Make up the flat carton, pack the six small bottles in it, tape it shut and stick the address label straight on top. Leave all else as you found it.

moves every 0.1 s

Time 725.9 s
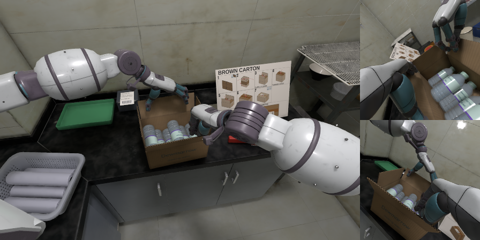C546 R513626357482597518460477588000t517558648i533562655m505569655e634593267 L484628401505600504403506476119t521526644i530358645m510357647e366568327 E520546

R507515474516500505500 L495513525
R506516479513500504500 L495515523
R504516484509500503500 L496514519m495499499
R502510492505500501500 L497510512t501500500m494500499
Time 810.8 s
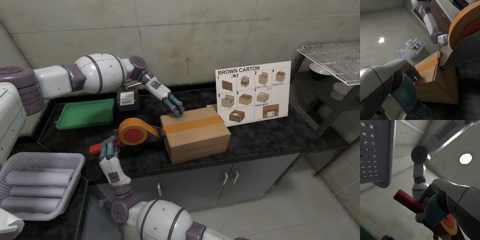C546 R429647361482499598486401497016t518540653i531576654m505577653e546647263 L487643407540591492431535564091t521498653i530387654m505387654e391568345 E520546

R500500501t498534486 Li501512501
hold
hold
hold
R501500501t499534486
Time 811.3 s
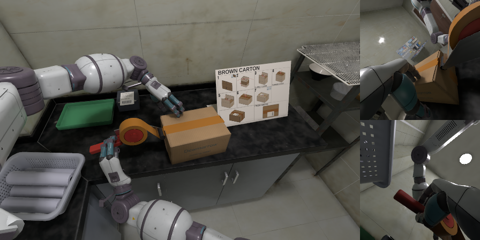C546 R429647361482499598486401497016t518540653i531576654m505577653e546647263 L487643407540591492431535564091t521498653i530387654m505387654e391568345 E520546

R502500502
R503500502
R503500502
R503500502
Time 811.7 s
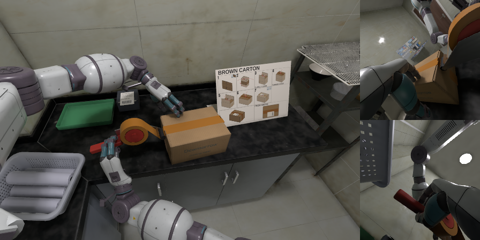C546 R429646361482499598486401497016t519540653i531576654m505576653e546647263 L487643407540591492431535563091t521498653i530387654m505387654e391568345 E520546

Li502512502
Rt500534486
hold
Li502512501
hold
Li502512500
R503501502
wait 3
R503502502 Li501511500
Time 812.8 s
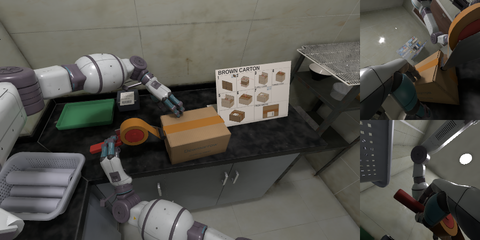C546 R430646361481499598486401496016t520540653i531576654m505576653e547647263 L487643407540591492431536563091t521498653i530387655m505387654e391568345 E520546

R503504502
R503506502t501534486
R502506503
R502506502
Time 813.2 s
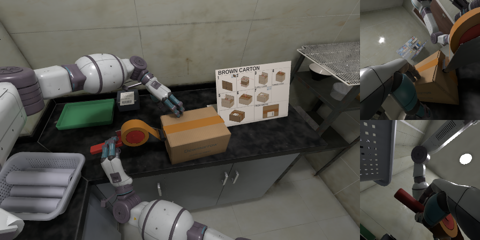C546 R430648361482499598485401496016t521540653i531576654m505576653e546647263 L487643407540591492431535563091t521498653i530387654m505387654e391569345 E520546

R502506502
R501506501i499479491m501494498
R501506501
R501506501
